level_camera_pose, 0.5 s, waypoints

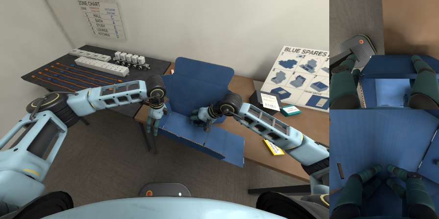R 162 501 317, -35 90 25, -88 -41 25, 9, tips 19 -12 131, 19 14 131, -19 14 132, -19 -15 131. L -32 472 295, 0 100 0, 43 0 90, 112, tips 18 66 130, 19 -66 131, -19 -65 131, -19 65 131. Base. Head 0 52. Camera 1345, 0 79 62, 100 0 0
R540625329465590525412459525009t500500500i500500500m500500500r500500500 L492618324500600500543500590112t500500500i500500500m500500500r500500500 B500500500 E500500

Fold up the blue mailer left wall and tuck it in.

R541628329466591524412460524034t502475505r500501500 L491620322500600499542501591112t500500501m500499500r500501500
